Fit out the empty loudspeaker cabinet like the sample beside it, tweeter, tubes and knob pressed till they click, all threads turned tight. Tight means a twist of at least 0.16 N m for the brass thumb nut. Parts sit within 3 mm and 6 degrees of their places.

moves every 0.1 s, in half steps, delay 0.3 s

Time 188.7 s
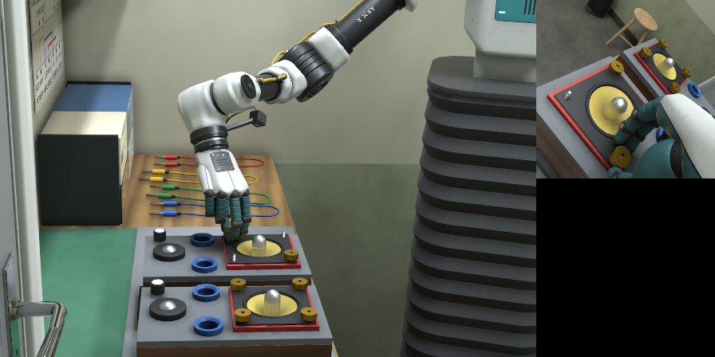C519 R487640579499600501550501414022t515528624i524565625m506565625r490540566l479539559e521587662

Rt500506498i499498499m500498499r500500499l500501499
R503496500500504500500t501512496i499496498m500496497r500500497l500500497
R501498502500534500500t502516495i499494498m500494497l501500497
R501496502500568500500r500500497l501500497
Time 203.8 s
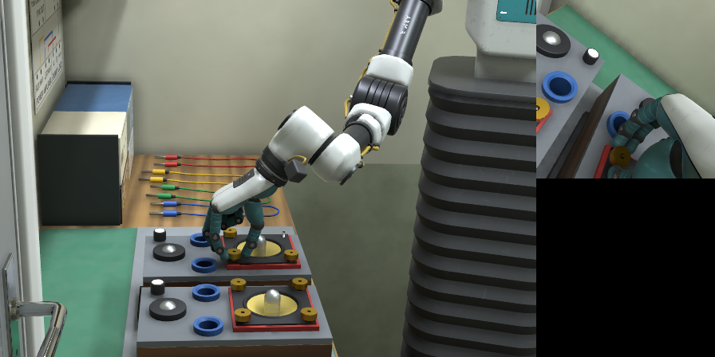C519 R490639556501600501403501476021t515528624i524564625m506565625r490542556l478542551e552598635

R505494496497398500500t500499500i500502500r500497505l501498506
R503492498497402500500r500499506l500500504
R504492499497406500500t501503500i500497500m500497500r500500506l501499505
R504492499497410500500t501504500i500496500m500496500
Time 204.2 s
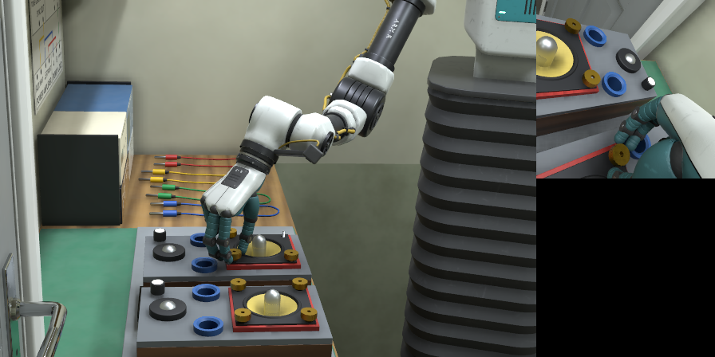C519 R490640557500600501440501420026t514526624i524567625m507568625r490541559l478540553e544599644

R503492500497410500500i500496500m500496500
R503490500497422500500t500504500i500496500m500496500l500500501
R504492499497456500500t499500500i500499500m499500500
R504494499500500500500t500505499i499497499m500498499r500500499l500500499
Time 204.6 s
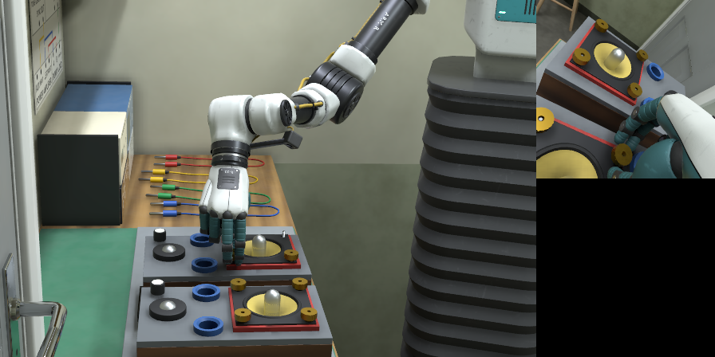C519 R490640556500600501504501400022t515528624i524566625m507566625r490540565l479539559e533592644

R504494502500542500500t501512496i499495498m500496498r500500497l500500497
R502494503498572501500t502516495i499493498m500494498l501500497
R503494500498586501500r500500497
R503494500498590501500i499492498m499493498r500500497l501501498
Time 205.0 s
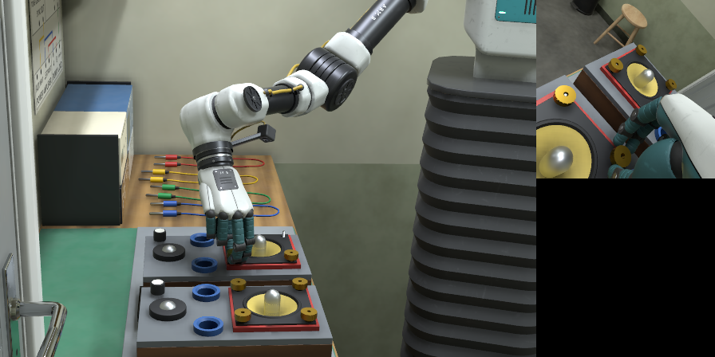C519 R490639556500600501532501405018t515530624i523563625m506563624r490540565l479539559e531587641

R502494499498592501500l500500498
R502496499500596500500t503514496i499491498r499500497l500500498
R502494499500602500500r499500497l500500498
R503494500500606500500
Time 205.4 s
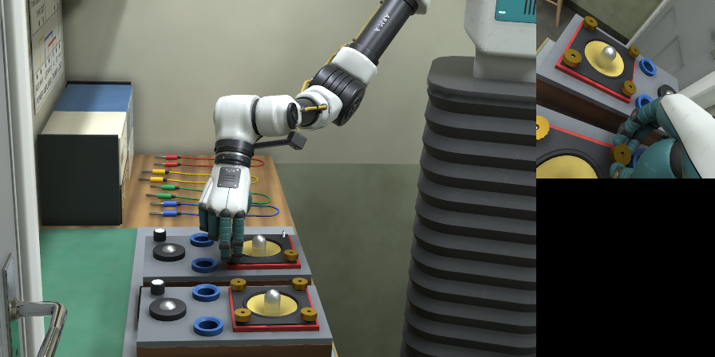C519 R490639556500600500479500402015t514532623i524563625m506562624r491540562l479539556e537596647

R501496502501608502500t503516495i498492497r500501497l500501498
R501496502501612502500
R501494502501606502500t502512497i499494498m500496499
R501494502501568502500t501504499i500498500m500499500r500500501l500500501
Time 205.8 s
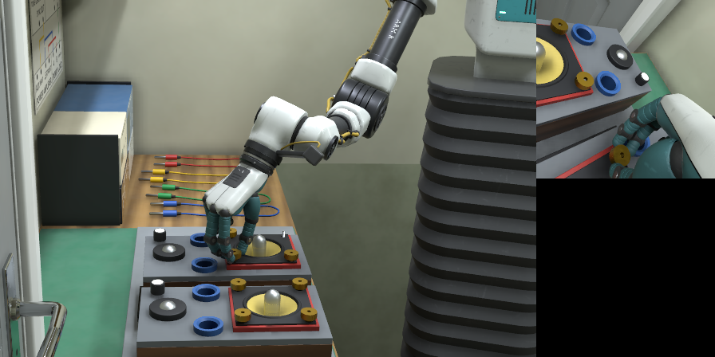C519 R490639556501600499414501449014t515532624i524562625m506560624r490540559l479540553e551599637

R501494502501522502500t500499500i501501500m500502500
R500496503503462500500t501497500i500504500m500503500r500499501l500499501
R501496502502414499500t501496500i500506500m500505500
R501496502500392500500
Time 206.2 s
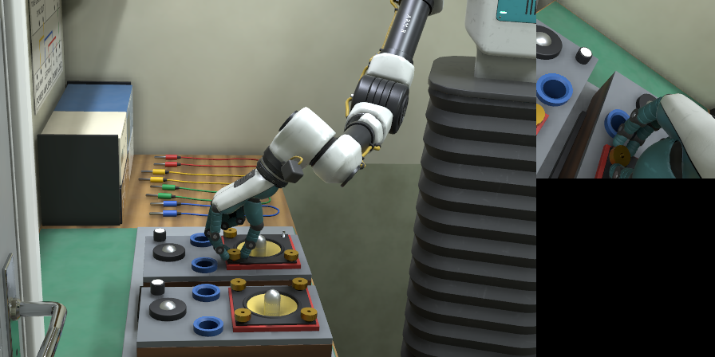C519 R490639556500600499400500507015t514531624i524562625m505560625r490541558l478540553e555593626

R503496500500386500500i500504500m500503500r500500501
R503496500500390500500m500502500r500500503l500500503
R503496500500398500500t500499500m501502500r500500504
R504496499500404500500r500499503l501500503
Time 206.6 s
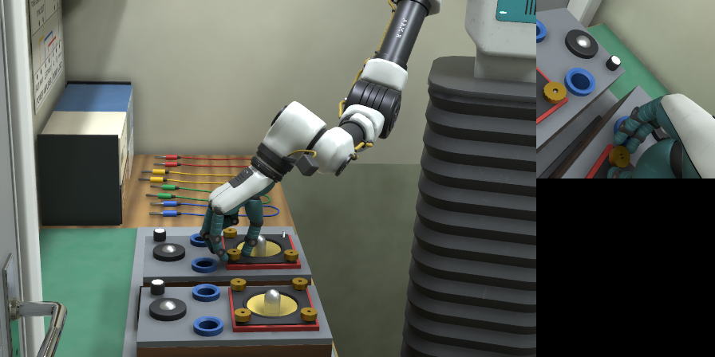C519 R490639556500600500414500449025t515527624i524567625m506565625r490540558l478540553e549599640

R504496499499406498500r500500502
R503496500499408498500t500505500i499495500m500496500r500500504l501500504
R502494503499410498500t500504500
R503494500499410498500t500504500
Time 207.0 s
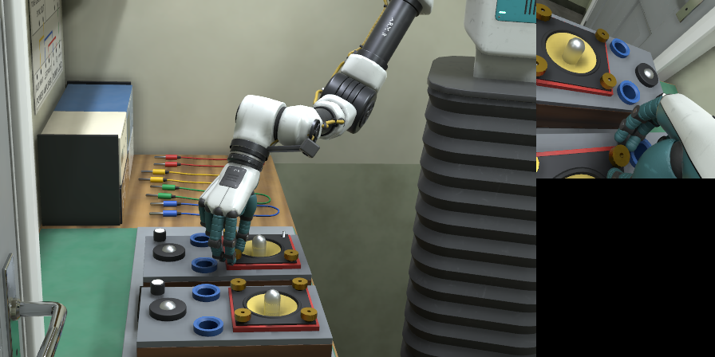C519 R490639556499600501471501404027t515526624i524569625m506567625r490539562l478539556e537595646

R503494500499436498500i500498500
Rt501504499i500498499m500499500r500501500l500500499
R504494502500518500500t501511497i500495499m500496499r500500498l500500497
R502494503500556500500t501517495i499493498m500494498r500500497
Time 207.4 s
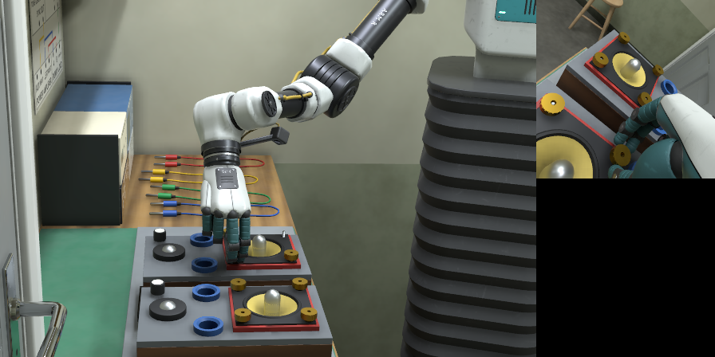C519 R490639556499600500533500406019t515529624i523564625m506563625r490540566l479539560e530585638

R504496502499578498500r500500497
R503496500498588501500i499492498m500494498r500500497l501501498
R504496499500590500500t502509498i499494499m500496499r500500497l501501498
R503496500500594500500t503511497i499494498m499495498r500500497l501501498
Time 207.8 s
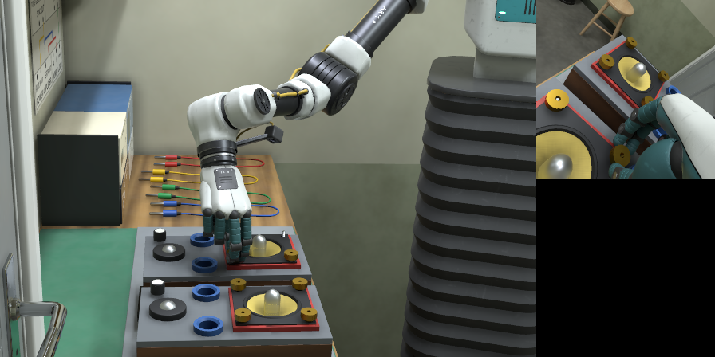C519 R490639556500600501521501402015t515532624i524562625m506562624r490540564l479539558e531589642

R502496499500598500500t504513496i498494498m499494498r500500497l500500498
R501496502501604502500t504515495i498493497r500500497l500500498
R501496502501608502500t504517495i498492498m500494498l500500498
R501496502501610502500t503516495r500501498l500501498
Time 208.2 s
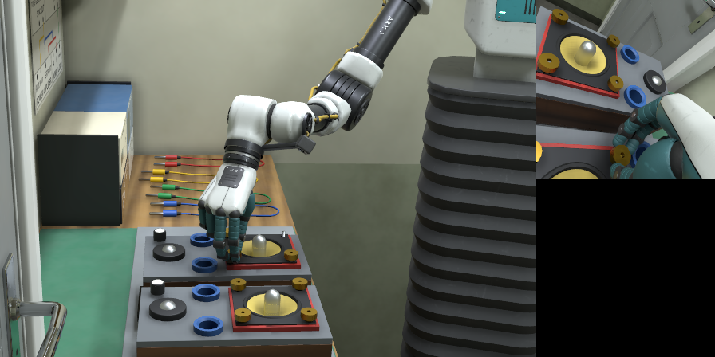C519 R490639556501600500457500410015t514532624i524562625m506562625r490540561l479540555e541598647

R500496500501612502500l500501498
R500494500501592502500t501509498i499495499m500497499l500500499
R501494502501554502500t500501500i500500499m499500500r500499501l500499501
R500496503503498500500t501498500i500503500m500502500
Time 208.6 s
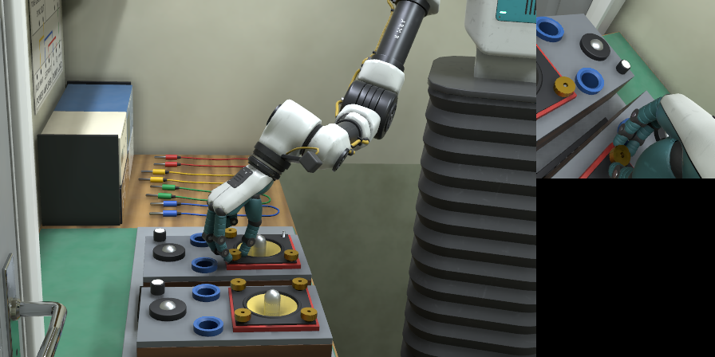C519 R490639556501600499406500465014t515532624i523562625m506560624r491540558l479541553e552598636

R500496503503440500500t501497500i500505500m500504500
R502496503502402499500t501497499i500505500m500505500
R502496503500388500500i500503500
R501496502500388500500m500502500
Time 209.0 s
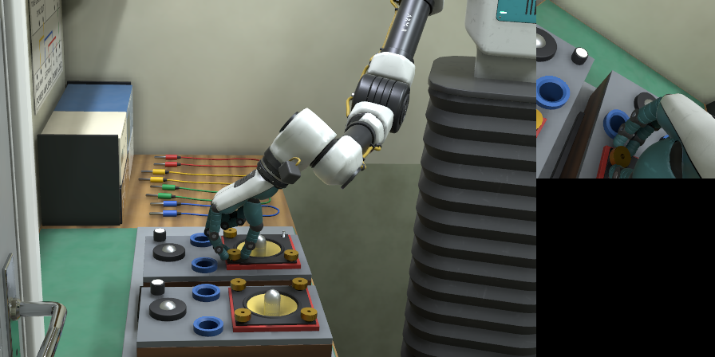C519 R490639556500600499400500503017t514530625i523562625m505561625r491540558l478540553e555593626

R503496500500394500500t500499500i500501500m501502500r500500503l500500502
R504496499500400500500m501502500l500500503
R504496499499404498500t500499500i500501500l500499503
R504496499499408498500t500500501m500500501r499501505l501499505
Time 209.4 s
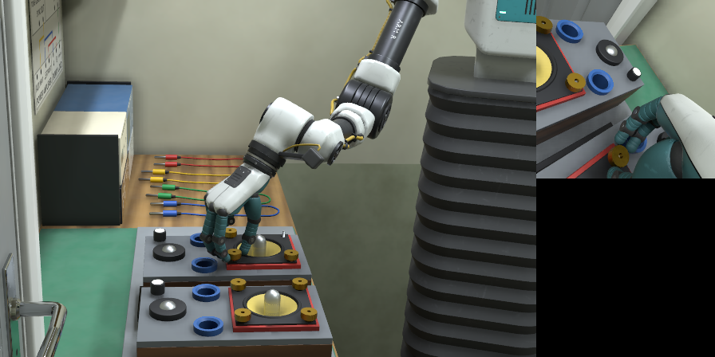C519 R489639556500600500431500428024t515527624i523567625m505566625r491540559l478540553e545599644

R503496500499410498500t500504501i500496501m500496501
R502496503500410500500i500496500
R502496503499416498500t500505500i500495500m500495500l500500501
R506494501499448498500t500503499i500498499m500498499
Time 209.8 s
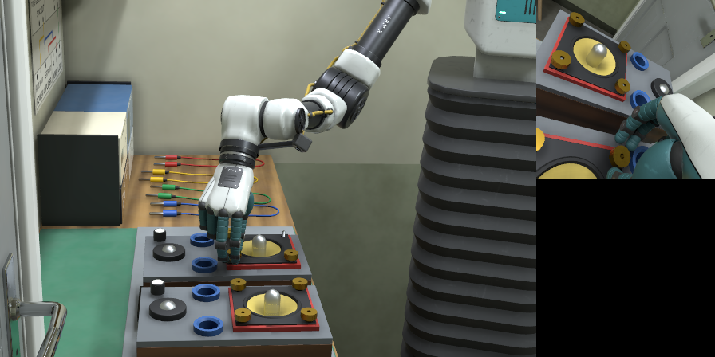C519 R490639556499600500493500400026t515526624i523568625m506567625r490540564l479539558e534592645

R506492501499480498500t500509497i500496499m500496498r500500499l500500499
R504494502t501515495i499494498m500494497r500500497l501500497
Rt502518494i499493498m500493497
R503494500t502516495r500500497
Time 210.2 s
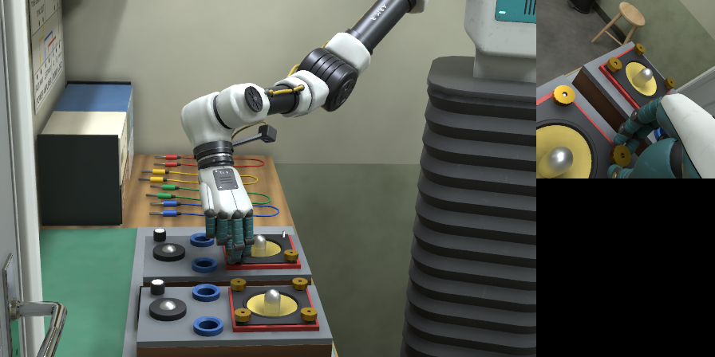C519 R490639556500600500539500408018t515529625i523563625m506562625r490540566l479539560e530584638

R503494500500506500500i499493498r500500497l501500497
R503494500500536500500
R503494500500568500500r500500497
R504494502500584500500r500501497l500500498
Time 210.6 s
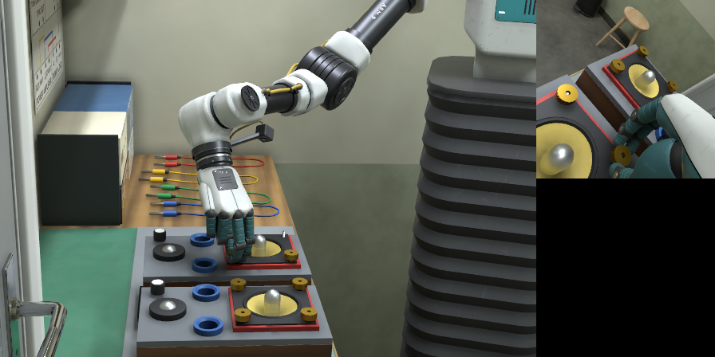C519 R490639556500600500540500408015t515531624i523562625m506561624r490540562l479539557e530584637

R503494500500588500500
R503494500498590501500
R503494500500594503500r500501498l500501498
R503494500501596502500
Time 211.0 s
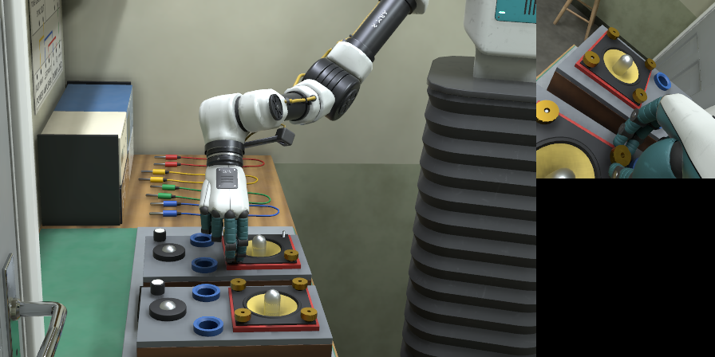C519 R490639556500600500501500400015t515531624i523562625m506561624r490540559l479539554e534592645

R501496502501602502500
R500496500501608502500r500501499l500501499
R501494502501612502500
R500494503501612502500
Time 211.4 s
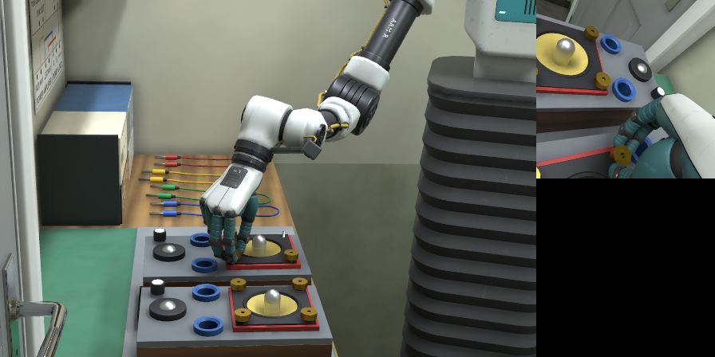C519 R490639556501600500438500421015t515531624i523562625m506561624r490541557l479540552e545599645

R500494503501586502500t501507498i500497499m500497499
R500494503501544502500t500499500i500501500m500501500r500499500l500499500
R500494503503486500500t500498500i500503500m500503500
R501496504502430499500t500497500i500505500m500505500
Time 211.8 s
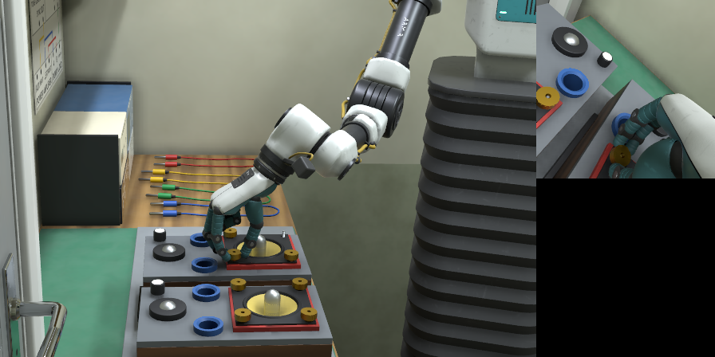C519 R490639556500600499400500497015t515531624i523562625m506561624r490542556l478541551e555593627

R501496504502398499500
R502496503500388500500t500498500
R503496500500390500500m500502500r500499502l501500502
R504498499500396500500i500501500r500500505l501499505
